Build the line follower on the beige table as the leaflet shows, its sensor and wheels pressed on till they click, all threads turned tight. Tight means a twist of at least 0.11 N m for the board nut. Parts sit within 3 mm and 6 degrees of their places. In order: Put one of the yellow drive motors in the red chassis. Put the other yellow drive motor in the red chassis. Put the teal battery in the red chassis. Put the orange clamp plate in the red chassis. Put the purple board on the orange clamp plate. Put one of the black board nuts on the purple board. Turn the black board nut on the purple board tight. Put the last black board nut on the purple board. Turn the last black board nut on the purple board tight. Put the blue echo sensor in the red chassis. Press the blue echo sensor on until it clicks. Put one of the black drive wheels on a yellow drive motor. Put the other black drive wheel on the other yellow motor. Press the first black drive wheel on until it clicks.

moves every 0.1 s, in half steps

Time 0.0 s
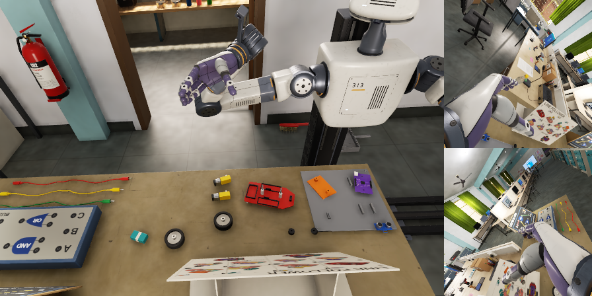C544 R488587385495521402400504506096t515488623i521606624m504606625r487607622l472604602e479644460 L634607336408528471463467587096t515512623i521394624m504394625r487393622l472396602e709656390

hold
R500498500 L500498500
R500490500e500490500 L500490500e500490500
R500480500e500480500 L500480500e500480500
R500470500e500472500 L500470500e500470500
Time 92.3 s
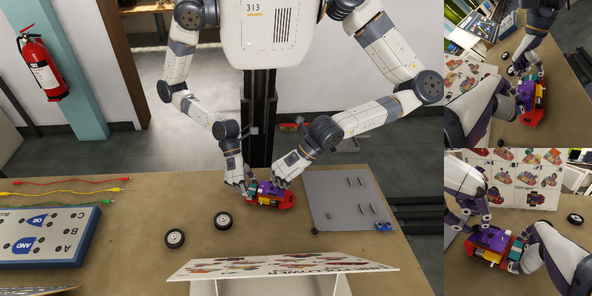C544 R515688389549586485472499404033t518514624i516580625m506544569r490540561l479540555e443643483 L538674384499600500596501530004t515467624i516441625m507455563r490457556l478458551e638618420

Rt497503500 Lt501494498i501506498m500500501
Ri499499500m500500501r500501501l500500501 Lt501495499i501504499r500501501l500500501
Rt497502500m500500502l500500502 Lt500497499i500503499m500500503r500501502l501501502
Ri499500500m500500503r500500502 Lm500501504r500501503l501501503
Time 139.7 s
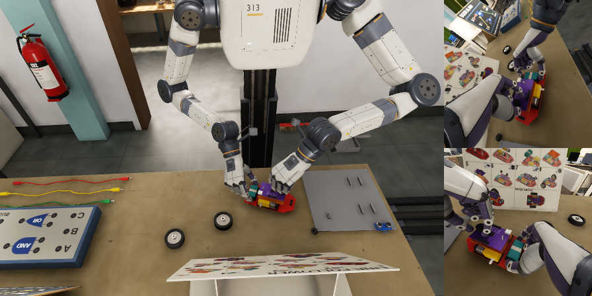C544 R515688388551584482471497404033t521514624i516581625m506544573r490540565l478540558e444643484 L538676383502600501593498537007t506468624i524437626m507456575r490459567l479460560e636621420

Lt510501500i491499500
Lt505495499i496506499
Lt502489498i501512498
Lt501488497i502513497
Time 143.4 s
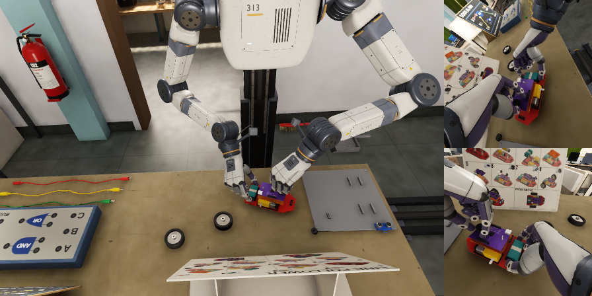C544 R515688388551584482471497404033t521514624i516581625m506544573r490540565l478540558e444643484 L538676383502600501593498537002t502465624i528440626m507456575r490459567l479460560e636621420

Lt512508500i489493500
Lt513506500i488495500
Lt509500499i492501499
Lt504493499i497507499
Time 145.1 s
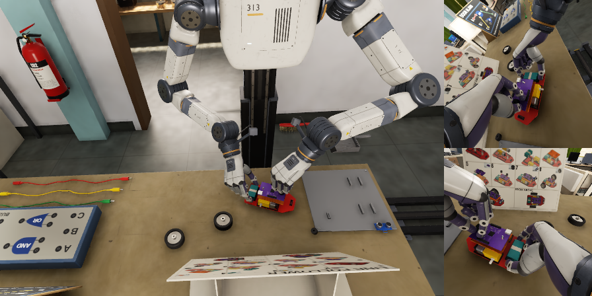C544 R515688388551584482471497404033t521514624i516581625m506544573r490540565l478540558e444643484 L538677383502600501593497537000t505462624i526445625m507456575r490459567l479460560e636621421

Lt494506500i503494501
Lt502507500i497493501
Lt510508500i491493500
Lt514506500i488494500
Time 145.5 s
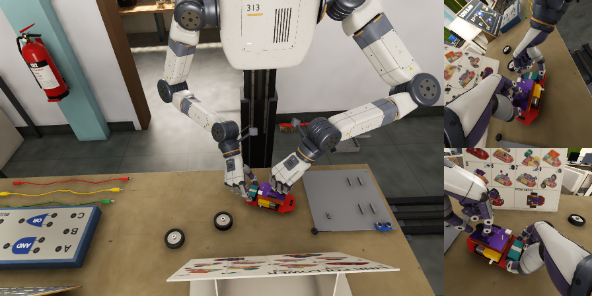C544 R515688388551584482471497404033t521514624i516581625m506544573r490540565l478540558e444643484 L538677383502600501593498537009t508469624i522436626m507456575r490459567l479460560e636621420

Lt511502500i490498500
Lt506496499i495505499
Lt502490498i499511498
Lt501487497i502513497
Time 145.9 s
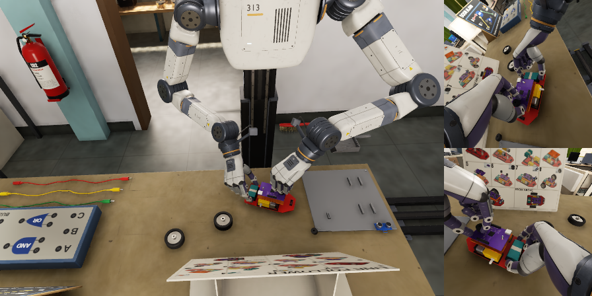C544 R515688388551584482471497404033t521514624i516581625m506544573r490540565l478540558e444643484 L538677383502600501593498537005t516467623i515439626m507456575r490459567l479460560e636621420

Lt498491498i502510498
Lt497495499
Lt497497500i502503499
Lt497497500i502503499
Lt497496500i503503499
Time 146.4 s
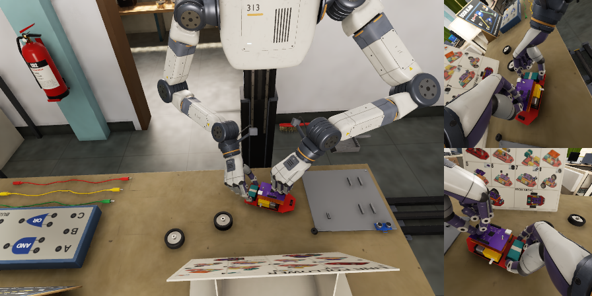C544 R515688388551584482471497404033t521514624i516581625m506544573r490540565l478540558e444643484 L538677383502600501593498537000t514459622i518447624m507456575r490459567l479460560e636621420

Lt496495499i503504499
Lt497495499i503504499
Lt497495499i502504499
Lt498495499i502504499
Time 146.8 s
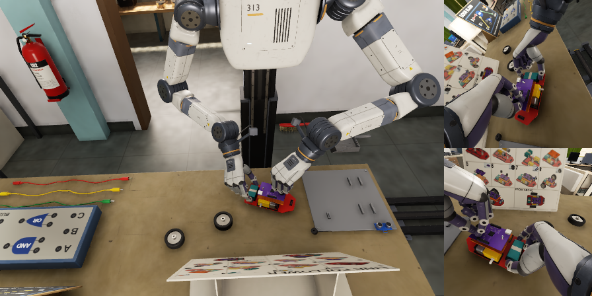C544 R515688388551584482471497404033t521514624i516581625m506544573r490540565l478540558e444643484 L538677383502600501593497537000t511457623i522450624m507456575r490459567l479460560e636621421

Lt492505501i505494502
Lt490507501i507491502
Lt490508500i505490502
Lt497507500i500492501
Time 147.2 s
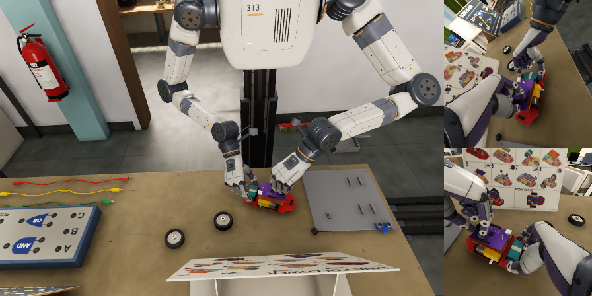C544 R515688388551584482471497404033t521514624i516581625m506544573r490540565l478540558e444643484 L538676383502600501593498537000t504462624i528444625m507456575r490459567l479460560e636621420

Lt507508500i493493500
Lt513507500i488494500
Lt513505500i489496500
Lt508499499i493502500
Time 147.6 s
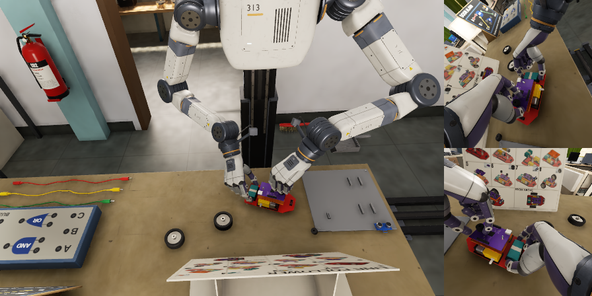C544 R515688388551584482471497404033t521514624i516581625m506544573r490540565l478540558e444643484 L538676383502600501593498537011t513471624i518435626m507456575r490459567l479460560e636621420

Lt503492499i498508499
Lt501487498i501513498
Lt498489498i502512498
hold
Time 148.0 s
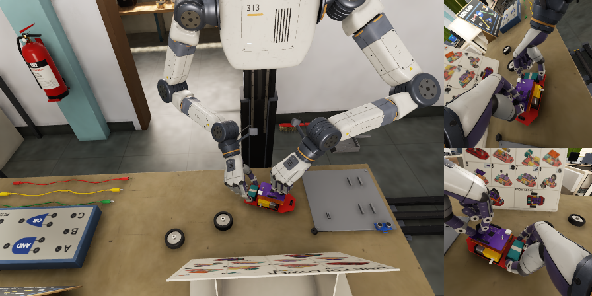C544 R515688388551584482471497404033t521514624i516581625m506544573r490540565l478540558e444643484 L538676383502600501593498537000t516460622i516445625m507456575r490459567l479460560e636621420

Lt497497499i501504498
Lt497497499i502503498
Lt497496499i503503498
Lt497495499i504503499
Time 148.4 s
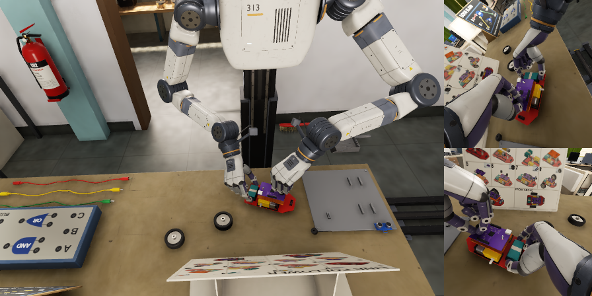C544 R515688388551584482471497404033t521514624i516581625m506544573r490540565l478540558e444643484 L538677383502600501593498537000t513459622i519448624m507456575r490459567l479460560e636621420

Lt497495500i503504500
Lt497495500i502504500
Lt498495500i502504500
Lt493504501i504494502
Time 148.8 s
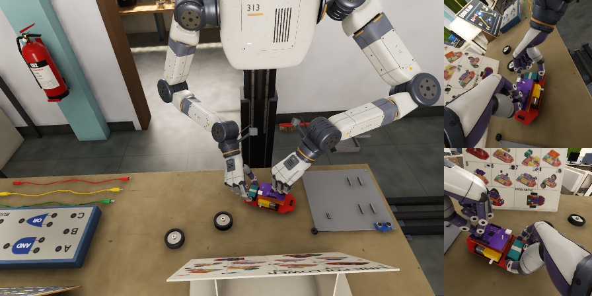C544 R515688388551584482471497404033t521514624i516581625m506544573r490540565l478540558e444643484 L538676383502600501593498537000t511457623i522450624m507456575r490459567l479460560e636621421

Lt491506501i506492502
Lt490507500i506491501
Lt495506500i502493501
Lt503507500i496493500
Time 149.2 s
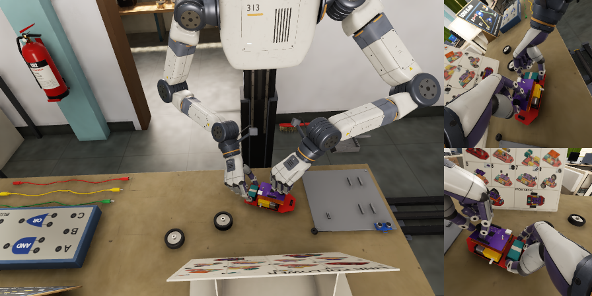C544 R515688388551584482471497404033t521514624i516581625m506544573r490540565l478540558e444643484 L538677383502600501593498537001t502464624i529441626m507456575r490459567l479460560e636621420

Lt511508500i490493500
Lt514506500i488495500
Lt510501500i491499500
Lt505495499i496506499
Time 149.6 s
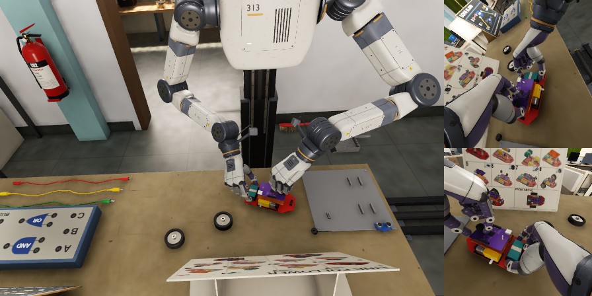C544 R515688388551584482471497404033t521514624i516581625m506544573r490540565l478540558e444643484 L538677383502600501593498537011t515471624i516434626m507456575r490459567l479460560e636621420

Lt502489498i500512498
Lt501488497i502513497
Lt498491498
Lt497495499
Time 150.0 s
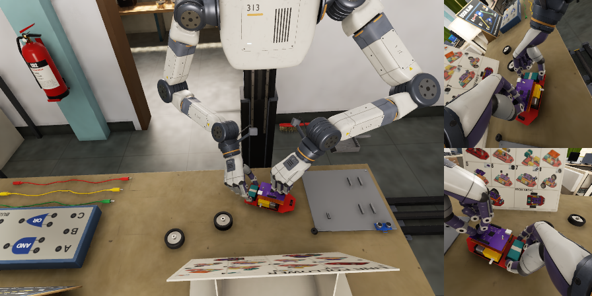C544 R515688388551584482471497404033t521514624i516581625m506544573r490540565l478540558e444643484 L538676383502600501593498537000t516459622i517447624m507456575r490459567l479460560e636621420

Lt497497499i502503499
Lt497497499i503503499
Lt496496499i503504499
Lt496496500i503504499
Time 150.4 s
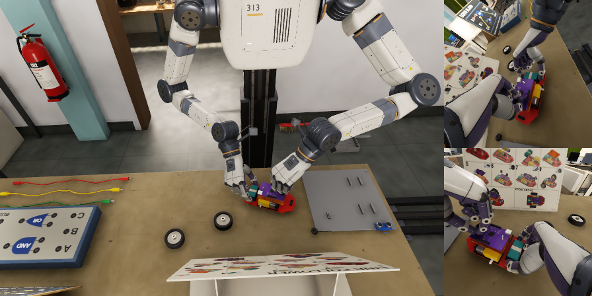C544 R515688388551584482471497404033t521514624i516581625m506544573r490540565l478540558e444643484 L538677383502600501593498537000t513458622i520447624m507456575r490459567l479460560e636621420

Lt497495500i503504499
Lt497495500i502504500
Lt498495499i501504499
Lt492506501i505493502
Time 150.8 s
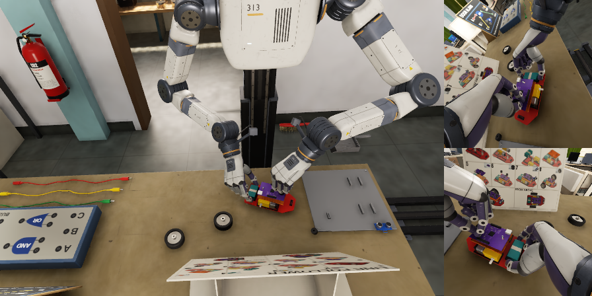C544 R515688388551584482471497404033t521515624i516581625m506544573r490540565l478540558e444643484 L538676383502600501593498537000t511457623i523450624m507456575r490459567l479460560e636621421

Lt490508501i507491502
Lt491508501i506491502
Lt498507500i499492501
Lt508508500i492493500
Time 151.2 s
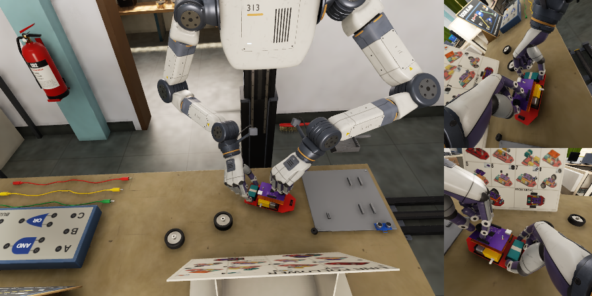C544 R515688388551584482471497404033t521514624i516581625m506544573r490540565l478540558e444643484 L538677383502600501593498537002t502465624i529440626m507456575r490459567l479460560e636621420

Lt513507500i487494500
Lt512503500i489497500
Lt507497499i494503500
Lt503491498i499509499
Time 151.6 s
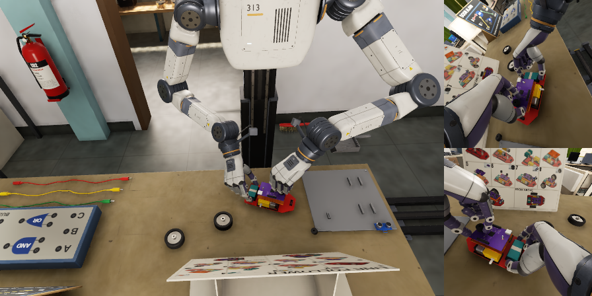C544 R515688388551584482471497404033t521514624i516581625m506544573r490540565l478540558e444643484 L538677383502600501593498537010t516470624i515435626m507456575r490459567l479460560e636621420

Lt501487497i502513497
Lt498490498i502511498
Li501507498
Li501503499
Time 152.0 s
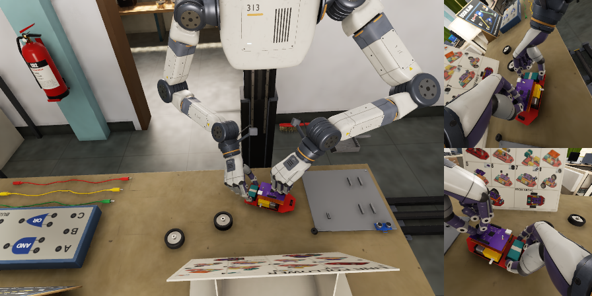C544 R515688388551584482471497404033t521514624i516581625m506544573r490540565l478540558e444643484 L538676383502600501593498537000t515459622i517447624m507456575r490459567l479460560e636621420

Lt498498499
Lt498497499i502503499
Lt497497499i502503499
Li502503499
Lt498497500i502503499
Li502503499
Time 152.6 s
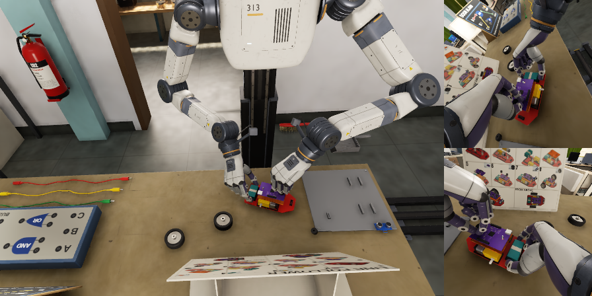C544 R515688388551584482471497404033t521514624i516581625m506544573r490540565l478540558e444643484 L538677383502600501593498537000t512458622i520448624m507456575r490459567l479460560e636621420

Lt499499500i501501500
Lt497505501i502495501
Lt494510501i503490502
Lt494511501i503489502
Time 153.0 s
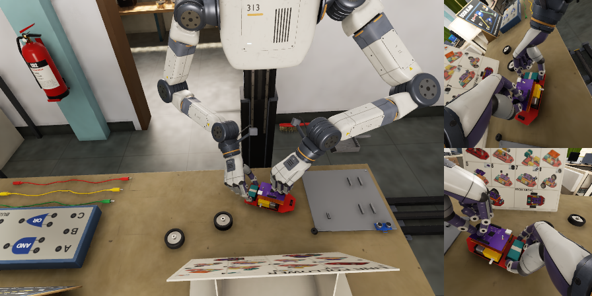C544 R515688388551584482471497404033t521514624i516581625m506544573r490540565l478540558e444643484 L538676383502600501593498537000t510462623i522444625m507456575r490459567l479460560e636621420

Lt498509501i500492501
Lt504506500i496495500
Lt507503500i493497500
Lt507502500i493498500
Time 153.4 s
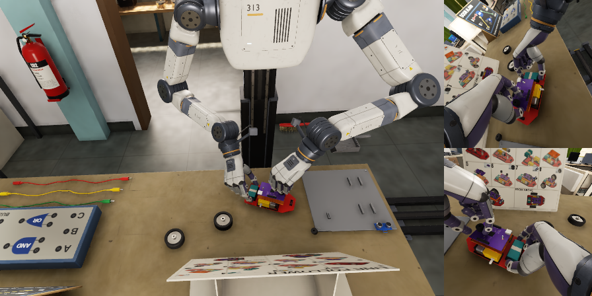C544 R515688388551584482471497404033t521514624i516581625m506544573r490540565l478540558e444643484 L538677383502600501593498537011t511471624i520435626m507456575r490459567l479460560e636621420

Lt499500500i500501500
Lt502501501i498500500m499501499r500501499l500501500
Ll500501499
Lt503502500i497498499
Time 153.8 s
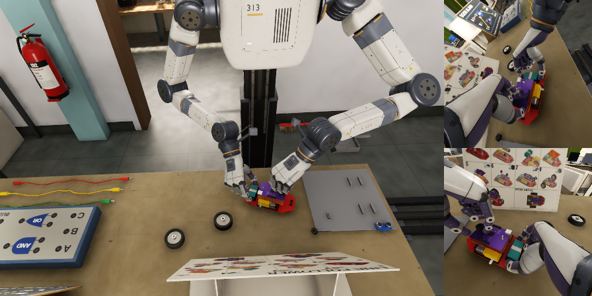C544 R515688388551584482471497404033t521514624i516581625m506544573r490540565l478540558e444643484 L538677383502600501593498537012t514472624i516434626m506456574r490460566l479461560e636621420

L500502491
L498502485
L499502482t500501500
L499502487
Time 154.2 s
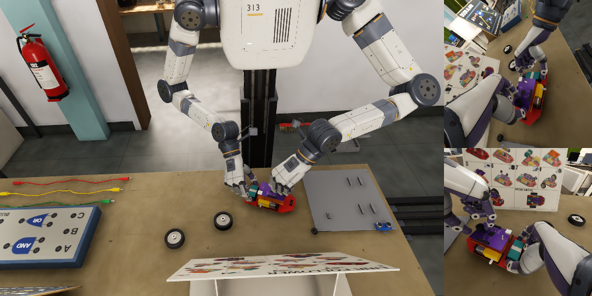C544 R515688388551584482471497404033t521514624i516581625m506544573r490540565l478540558e444643484 L538677381502600501593498537014t515473624i515433625m506456574r490460566l479461559e635620420

L499502489499500498500
L500502491
hold
hold
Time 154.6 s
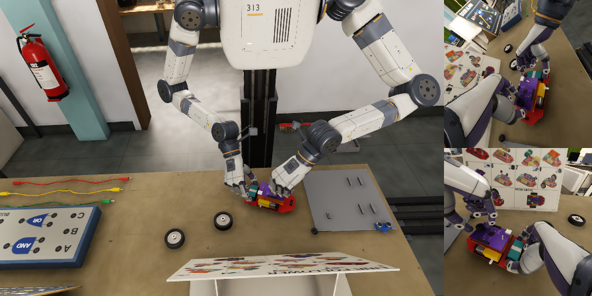C544 R515688388551584482471497404033t521514624i516581625m506544573r490540565l478540558e444643484 L538677380503600501593497537014t515474624i515433625m506456574r490460566l479461559e635620419

hold
Lt500496500i500503500
hold
Lt500496500i500503500
Lt500496500i500504500
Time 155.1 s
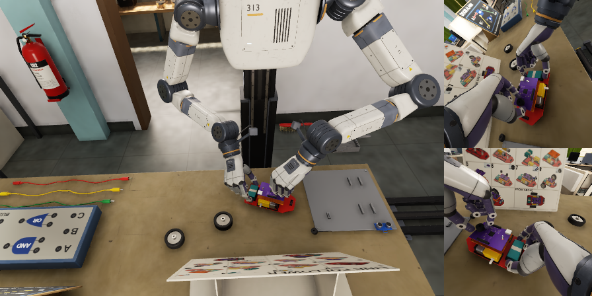C544 R515688388551584482471497404033t521514624i516581625m506544573r490540565l478540558e444643484 L538677380503600501593497537009t515470624i515436625m506457574r490460566l479461559e635620419

hold
Lt500497500i500504500
Lt500497500i500499500
Lt500499500
Lt500497499i500505499
Lt501494498i501510497m500500497r500500497l500500498
Lt501493498l501500497
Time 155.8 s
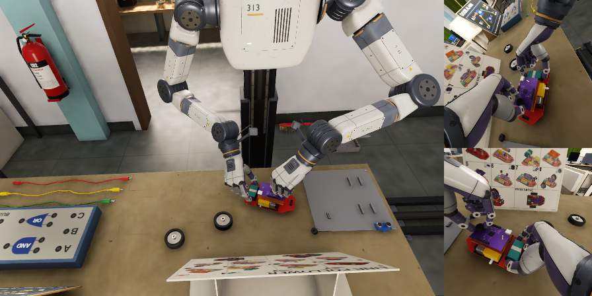C544 R515688388551584482471497404033t521514624i516581625m506544573r490540565l478540558e444643484 L538677380503600501593497537005t515467624i515438625m506456573r490460565l479461559e635620419

Lt501493498m500500497
Li501508498m500500497r500500497l501499497
Lt500492498m500500497
Lm500500497r500500497l500500498
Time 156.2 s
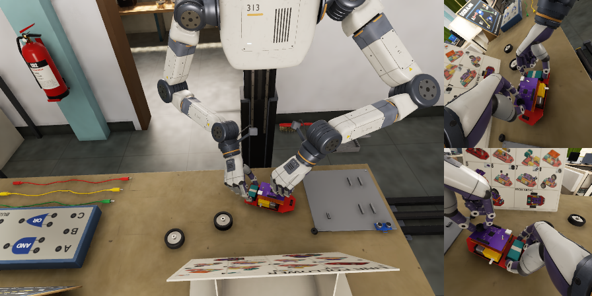C544 R515688388551584482472497404033t521514624i516581625m506544573r490540565l478540558e444643484 L538677380503600501593497537004t515467624i515438625m506456569r491460561l479460555e635620419

Lt500493498m500500497r500500497l500500498
hold
Lm500500497r499499497l500499498
hold
Lm500500497l500499498
hold
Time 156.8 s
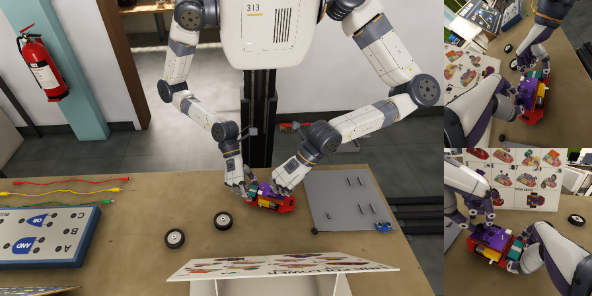C544 R515688388551584482472497404033t521514624i516581625m506544573r490540565l478540558e444643484 L538677380503600501593497537004t515466624i515438625m506456564r490459557l478459552e635620419

Lm500499498r500498499l500499499
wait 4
Lt501496499i501504499m500500501r500500501l500500501
Lt500504500i500496500m500500502r500501502l500501502
Lt500505500i500495500m500500503r500501503
Lm500500503l501501502
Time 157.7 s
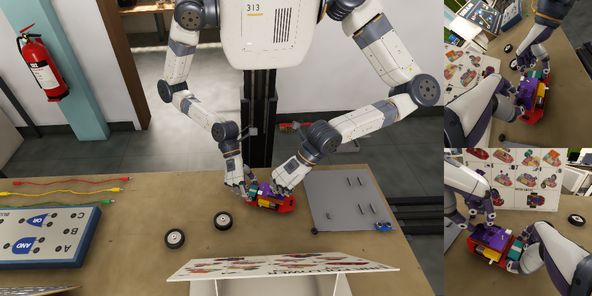C544 R515688388551584482472497404033t521514624i516581625m506544573r490540565l478540558e444643484 L538677380503600501593497537009t515469624i516436625m506455565r490459558l478459553e635620419

Lt501502500i499498500r500500502
Lm500500502l501500502
Lt502499500i500501500r500500502
Lt501495499i501505499m500500502
Lt500490498i501511498
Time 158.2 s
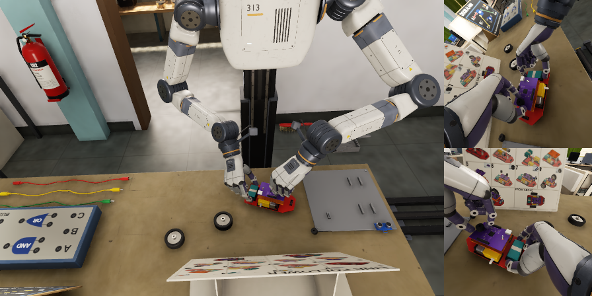C544 R515688388551584482472497404033t521514624i516581625m506544573r490540565l478540558e444643484 L538677380503600501593497537008t517469624i516436625m506455568r490459561l479459555e635620419

Lt500487498i502513498
Lt498490498i502511498r500500501l500500501
Lt498490498m500500501
Lt497490497i502511497
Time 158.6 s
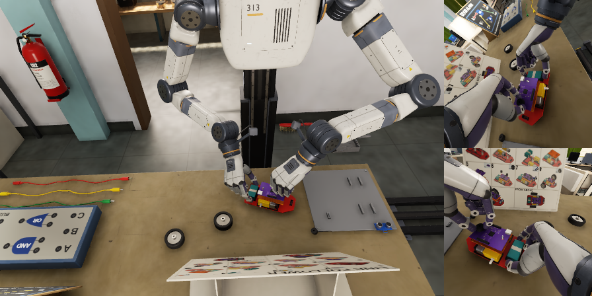C544 R515688388551584482472497404033t521514624i516581625m506544573r490540565l478540558e444643484 L538677380503600501593497537004t515466624i516438626m506455569r490459562l479460556e635620419

Lt497489497i503511497
Lt496488497
Li504512496
Lt498487498
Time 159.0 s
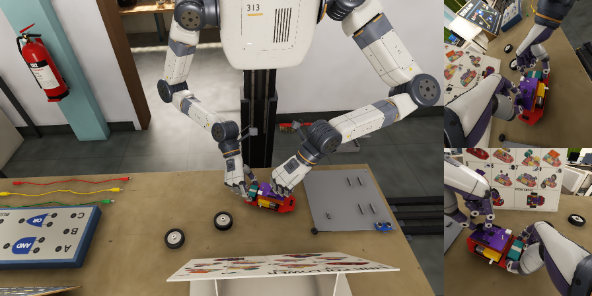C544 R515688388551584482471497404033t521514624i516581625m506544573r490540565l478540558e444643483 L538677380503600501593497537003t510465624i521440625m506455569r490459562l478460556e635620419

Lt499486498i502512497
hold
Lt496497499i503501500
Lt495500499i505498500
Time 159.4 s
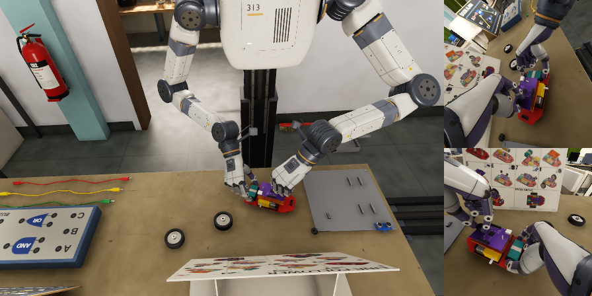C544 R515688388551584482471497404033t521515624i516581625m506544573r490540565l478540558e444643483 L538677380503600501593497537000t504463624i525443626m506455569r490459562l478460556e635620419

Lt496502500i505497500
Lt500504500i501495500
Lt507507500i494494500
Lt512507500i488494500
